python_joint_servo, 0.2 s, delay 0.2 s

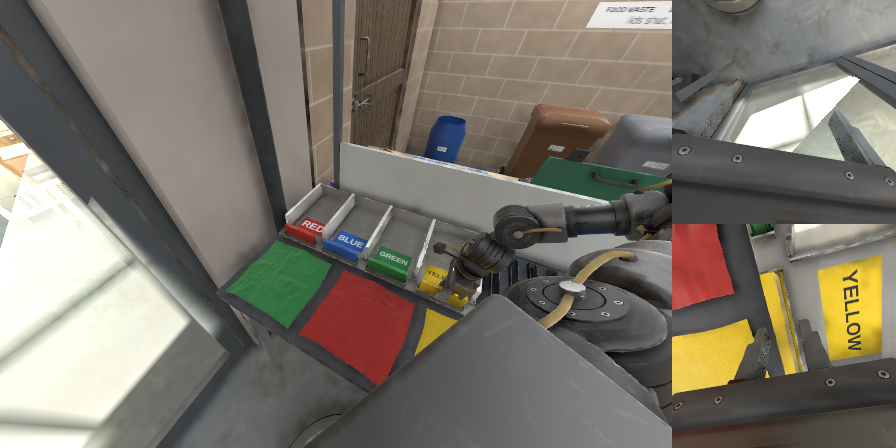R joints 58 100 -93 131 -46 -17 -97, 257 -496 41, 18 10 -98, 49 -87 0, 34. L joints -9 129 18 129 -67 33 146, 355 436 335, 0 0 -100, 0 100 0, 110. Torso joints 797. Base. Head -32 43. Camera 121 -44 642, 62 -38 -68, -52 -85 0
right.servo_j([1.004, 1.740, -1.631, 2.283, -0.807, -0.296, -1.700])
right.gripper.move(0.034)
left.servo_j([-0.155, 2.257, 0.320, 2.254, -1.176, 0.577, 2.541])
left.gripper.move(0.110)
torso.move(0.797)
base.move(0.000, 0.000, 0.000)
head.move(-0.551, 0.749)

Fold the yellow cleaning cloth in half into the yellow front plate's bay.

right.servo_j([1.144, 1.792, -1.461, 2.392, -1.087, -0.173, -1.520])
left.servo_j([-0.158, 2.258, 0.321, 2.252, -1.175, 0.575, 2.541])
head.move(-0.549, 0.749)
